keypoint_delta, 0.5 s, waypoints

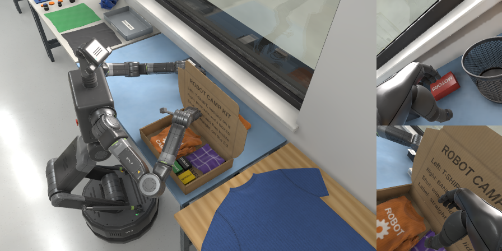R 8 1153 1088, -1 98 22, 42 -20 89, 84, tips 15 -3 124, 21 97 126, 4 96 125, -13 97 122, -28 98 106. L 79 1331 1616, 18 98 11, -72 20 -67, 72, tips 15 -3 124, 21 -90 125, 4 -90 125, -13 -91 122, -28 -92 108. Base. Camera 1385, 0 74 68, 100 -1 0

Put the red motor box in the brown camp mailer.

R500500500502500504498501496t500501500m500500500r500500500l500500500 L539523536486495488481513485t500498500i500501500m500500500r500502500l500501501 B500500500
